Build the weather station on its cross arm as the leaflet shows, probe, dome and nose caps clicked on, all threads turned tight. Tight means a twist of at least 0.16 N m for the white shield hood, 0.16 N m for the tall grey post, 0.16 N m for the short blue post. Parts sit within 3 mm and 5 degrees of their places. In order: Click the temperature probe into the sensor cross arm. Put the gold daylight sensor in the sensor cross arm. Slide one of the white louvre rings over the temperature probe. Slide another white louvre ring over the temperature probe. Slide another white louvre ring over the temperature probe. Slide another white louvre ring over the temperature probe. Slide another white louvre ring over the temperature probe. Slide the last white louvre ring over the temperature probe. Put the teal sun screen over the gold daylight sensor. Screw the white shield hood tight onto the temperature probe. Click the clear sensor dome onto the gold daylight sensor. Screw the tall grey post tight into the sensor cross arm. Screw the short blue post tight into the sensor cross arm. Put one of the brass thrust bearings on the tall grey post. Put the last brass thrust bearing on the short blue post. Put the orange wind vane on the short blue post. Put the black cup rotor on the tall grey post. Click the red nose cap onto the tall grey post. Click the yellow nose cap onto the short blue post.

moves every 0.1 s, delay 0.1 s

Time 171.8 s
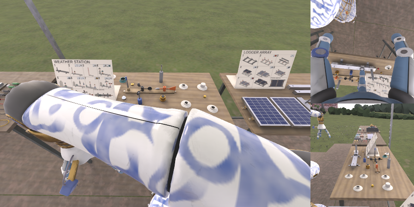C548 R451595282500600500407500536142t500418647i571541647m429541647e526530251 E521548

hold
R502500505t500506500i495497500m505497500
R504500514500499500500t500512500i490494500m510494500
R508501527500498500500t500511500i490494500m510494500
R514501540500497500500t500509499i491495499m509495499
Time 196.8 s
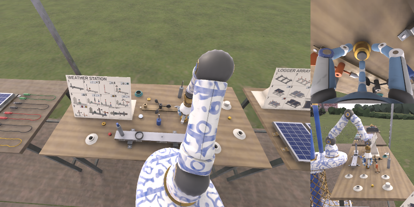C550 R544676368500600500401500489053t500465646i530517646m470517646e534547323 E486550

hold
R500500500
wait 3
Rt500505500i496498500m504498500
hold
Rt500505500i496498500
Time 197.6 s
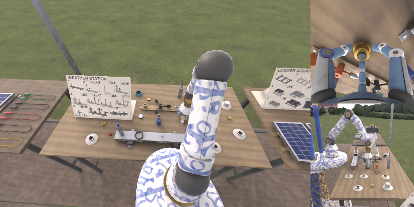C550 R544676368500600500401500489049t500467646i528517646m472516646e534547323 E486550

Rt500505500i496498500m503498500
Rt500505500i497498500m503498500
Rt500505500i497498500m503498500
Rt500499500i497498500m503498500
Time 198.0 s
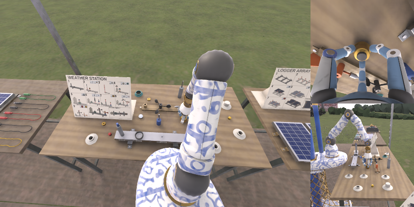C550 R544676368500600500401500489039t500473647i524514646m475514646e534547323 E486550

Rt500498500i496498500m503498500
Rt500504499i497498499
Rt500511497i490494496m510494496
Rt500517494i483490491m518490491
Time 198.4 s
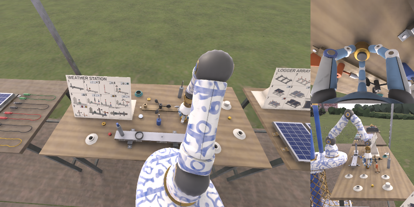C550 R544676368500600500401500489036t500475646i522513646m477513646e534547323 E486550

Rt500517493i480488489m520489489
R498493500i481489490
R496480499500499500500m519489490
R488467496500496500500
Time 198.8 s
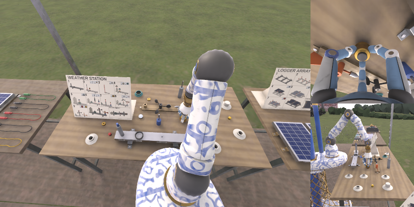C551 R543672368500600500401500488034t500476646i521513646m478513646e533545321 E486550

R477459493500492500500
R467459491500490500500
R461462488499488501500
R458466486499486501500
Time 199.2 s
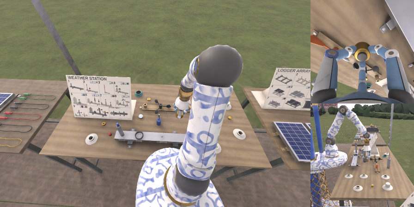C550 R530655364500600501403500474034t500476646i521513646m478513646e527535307 E486550

R456469485499486500500
R454473484499485500500
R452478482499484501500
R451483480500484501500
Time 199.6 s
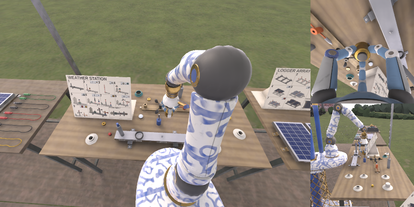C550 R510643357500600500412500453034t500476646i521513646m478513646e522531294 E486550

R451488477500484501500
R451494475499483501500
R451502474499483501500
R453512473499484501500
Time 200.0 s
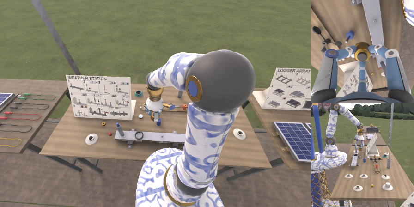C550 R489641346500600500426500433034t500476646i521513646m478513646e519529289 E486550

R456521474499485501500i481490491m518489491
R463527477500487501500
R471529481500489501500
R479525486500493501500
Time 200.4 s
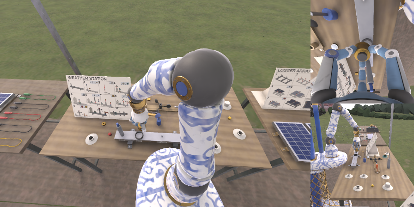C550 R473652336500600500441500419034t500476646i521513646m478513646e513532295 E486550

R488517492500496501500
R495508496
hold
R500500500500500500500
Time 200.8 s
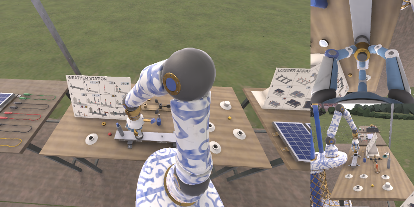C550 R470657333500600500444500417034t500476646i521513646m478513646e510533298 E486550

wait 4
Ri481491491m519489491
hold
hold
R501507501
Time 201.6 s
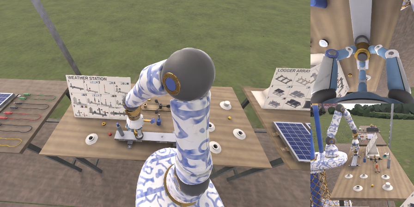C550 R470657333500600500444500417034t500476646i521513646m478513646e510533298 E486550

R503513501
R503513501
R501511500
R500510499
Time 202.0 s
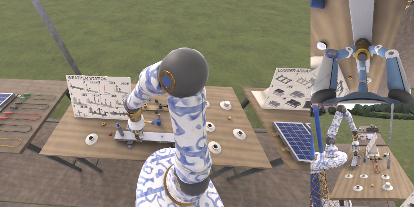C550 R470662334500600500444500417034t500476646i521513646m478513646e508535303 E486550

R500509499
R501505500
hold
R500500500
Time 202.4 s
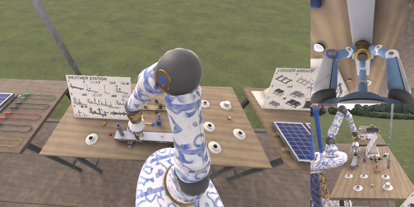C550 R471665334500600500444500417034t500476646i521514646m478513646e507536304 E486550

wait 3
Rt500508497i490495496m510494496
Rt500499500i499500500m501500500
Ri501500500m499500500
Rt500498500i501500500m499500500
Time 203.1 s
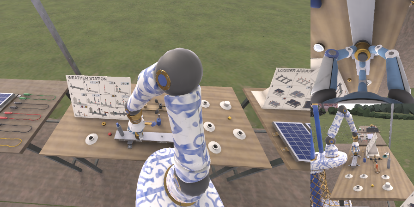C550 R470665334500600500444500417037t500475646i522514646m476514646e507536304 E486550

Rt500498500i501501500m499501500
R500499500t500498500i502501500m498501500
R500488501t500493500i506503500m494503500
R503476502m495502500
R513468507500504500500m497501500
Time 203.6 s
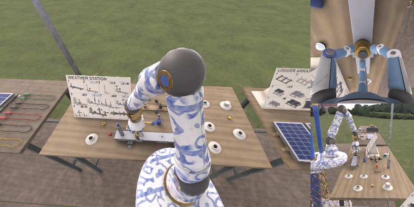C550 R471660334500600500444500417049t500468646i527517646m471517646e509534301 E486550

R525467515500507500500i502500500
R535474522499510500500
R541482525499512500500
R544489526500513499500i501500500
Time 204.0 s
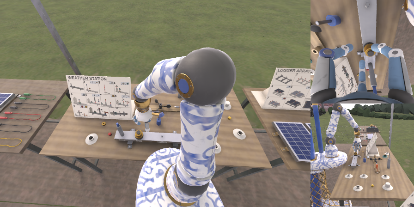C550 R485648343499600500433499426051t500467646i529517646m471517646e517531293 E486550

R545493527500513499500
R545496527500513499500
R546498527500513499500
R546499527500513499500
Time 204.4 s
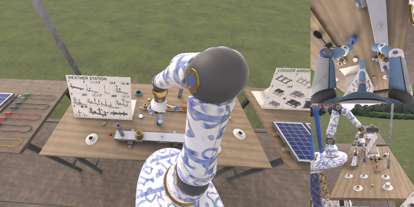C550 R505646354499600499420499441052t500467646i529517646m471517647e522531296 E486550

R545501527501513499500
R545503527501513499500
R545504526500513499500
R545505526500513499500
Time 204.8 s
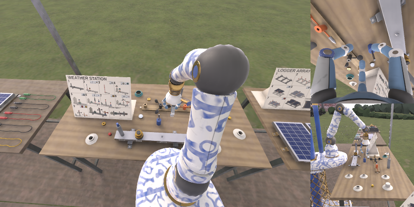C550 R524647366500600499409499458052t500467646i529517646m471517646e527534304 E486550

R545506527501513499500
R544506527501513499500
R544507526500512500500e512515524
R544509526501512500500
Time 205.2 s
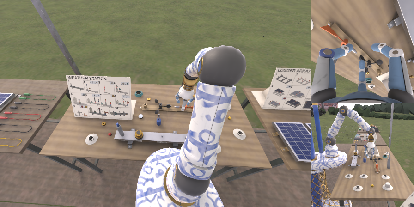C550 R544649378499600499403499476052t500467646i529517646m471517646e533540314 E486550

R544510526501513499500
R545511526501513499500
R544512526500513499500
R543513526501513499500
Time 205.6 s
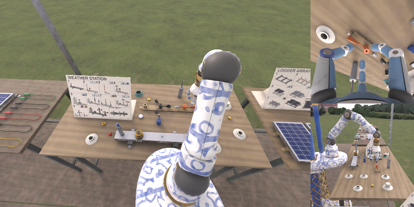C550 R563654390500600499400500496052t500467646i529517646m471517647e541550326 E486550

R543515526501512499500
R542518525501512500500
R540520525501512500500
R537524522501511499500
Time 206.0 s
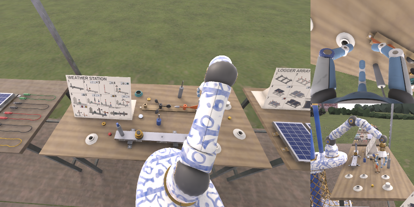C550 R582661401499600499401499514052t500467646i529517646m471517647e550565336 E486550

R531526519501509499500
R519523513501506499500
R509517506501503500500
R502509502
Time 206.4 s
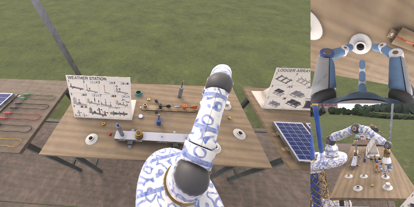C550 R591671407500600499403500524052t500467646i529517646m471517646e556578341 E486550

hold
hold
hold
hold
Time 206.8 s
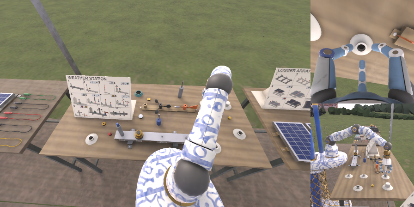C550 R591672407500600500403500524052t500467646i529517646m471517646e556578341 E486550

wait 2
R501508500500500499500t500501500i498499500m502499500
R502515500t500506499i492495498m509495498
R501517500t500501500i498499500m502499500
R500514500t500507498i491495497m509495497
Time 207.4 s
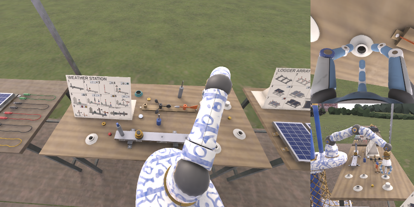C550 R592676407500600500403501524043t500470646i526515646m475514646e557581342 E486550

R500508500t500498501i503502501m497502501
Ri503502501
hold
hold
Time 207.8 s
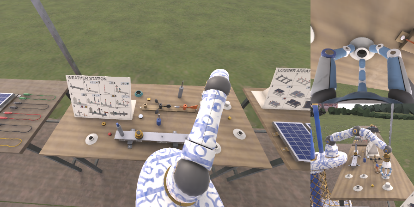C550 R592679407500600500403501524045t500469647i526515646m474515646e557582343 E486550

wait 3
Rt500505500i496498500m504498500
hold
Rt500506500i496498500m504498500
Rt500505500i496498500m504497500
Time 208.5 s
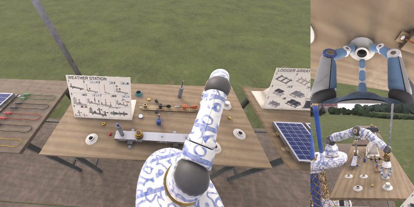C550 R592679407500600500403501524040t500473647i524514646m476514647e557582343 E486550

Rt500505500i496498500m504497500
Rt500501500i496497500m504497500
Ri496497500m505498500
Ri500499500m505497500
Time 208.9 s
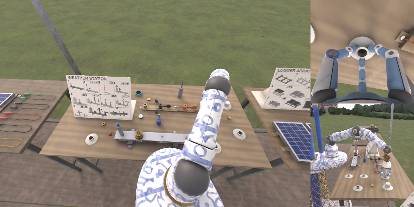C550 R592679407500600500403500524034t500474647i521513647m479512647e557582343 E486550

Rt500500499m505497500
Rt500504498i496498498m504498498
Rt500510496i488494495m510495495
Rt500515494i482490491m516491491
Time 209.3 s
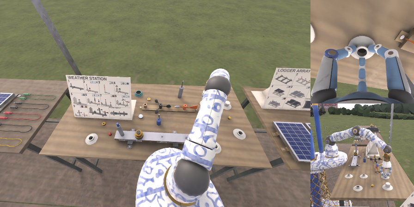C550 R592679407500600500403500524031t500475646i521512646m481511647e557582343 E486550

R499494499t500516494i480489491m518490491
R497482498i481489491m517490491
R490470495500497500500
R479463490500494500500i482488491m518490491
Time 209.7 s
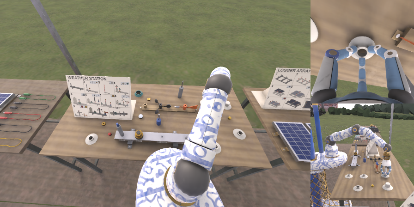C550 R590672406500600500402500522029t500477646i520512646m481510646e555576340 E486550

R469463485500492500500
R463466482500490500500
R459471481499489500500
R458475480499488501500e475467480
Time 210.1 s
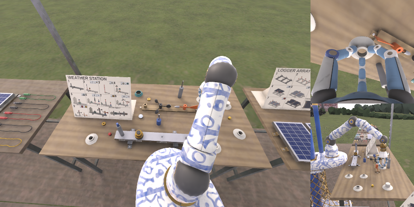C550 R575657399501600501400501508029t500477646i520512646m482510646e546558332 E486550

R456477479499488501500e476470479
R455479478499488500500
R455481478499488500500
R454482479499487501500
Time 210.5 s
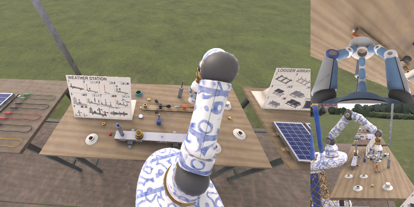C550 R555648389501600501401501490029t500477646i520512646m482510646e536545321 E486550

R454483478499487501500
R453485478499487501500
R453486478499488501500
R453487478499488500500
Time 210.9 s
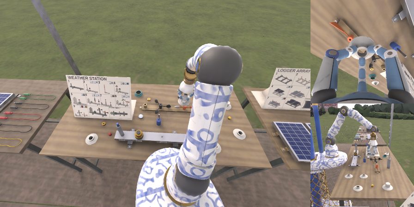C550 R535642379500600501404500471029t500477646i520512646m482510646e529537310 E486550

R453487478499487500500m518491490
R453488478499487501500
R453489477499487501500
R453490477500487501500
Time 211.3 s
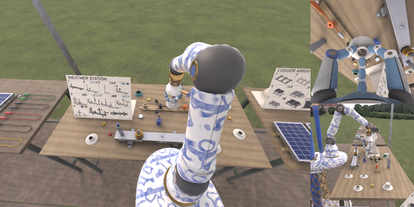C550 R515637369500600501412501453029t500477646i520512646m482510646e523533300 E486550

R452491478500488501500
R452492478499488500500
R452493477499487500500
R452493477499487501500
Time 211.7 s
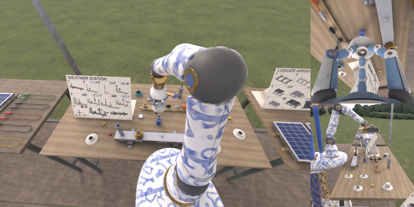C550 R494633359501600501422501437029t500477646i520512646m482510646e519531293 E486550

R453494477499487501500
R453495478500487501500
R452496478500487501500
R451498477500487501500t500514494i482487490m518491491
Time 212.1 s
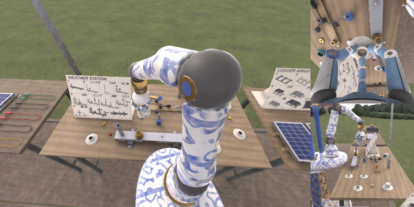C550 R473631349500600501436501423029t500477646i520512646m482510646e515530291 E486550

R452500477499487500500
R453500477499487500500
R456501479500488501500
R462503482500490501500
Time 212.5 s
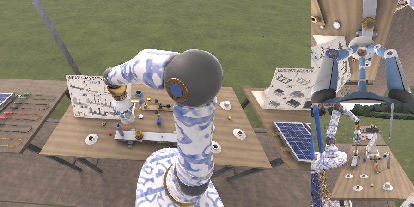C550 R453631339501600501452501412029t500477646i520512646m482511646e509532294 E486550

R472503486500493501500
R483502492500496501500
R492501496500498501500
hold
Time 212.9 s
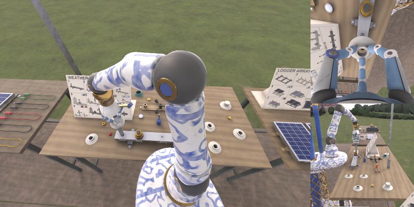C550 R444632335500600501459501409029t500477646i520512646m482511646e506534297 E486550

hold
hold
hold
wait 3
R500507500
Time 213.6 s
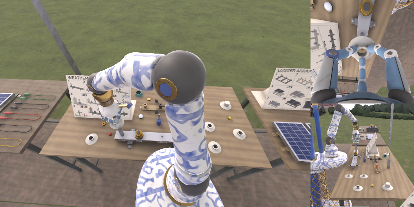C550 R444632335500600501459501409029t500477646i520512646m482511646e506534297 E486550

R499514500
R499517501
R500516500
R500513500
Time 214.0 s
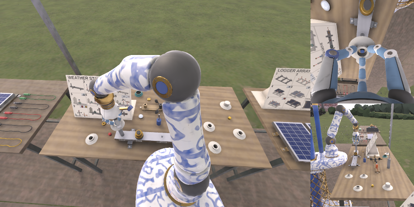C550 R444639335500600501459500409029t500477646i520512646m482511646e504535299 E486550

R500510500
R500513500
R500518500
R501523500
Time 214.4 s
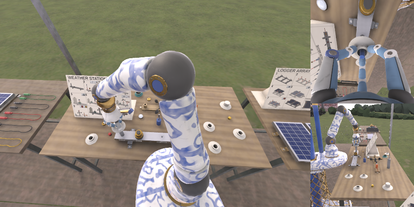C550 R444645335500600501459500409029t500477646i520512646m482511646e502537302 E486550

R501526499
R500527499
R500525500
R500520500
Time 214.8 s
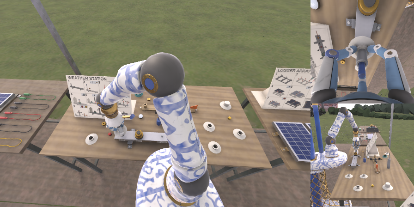C550 R444657335500600500459500409029t500477646i520511646m482511646e498541307 E486550

R501514500500500500500
R501507499
R500502500
hold
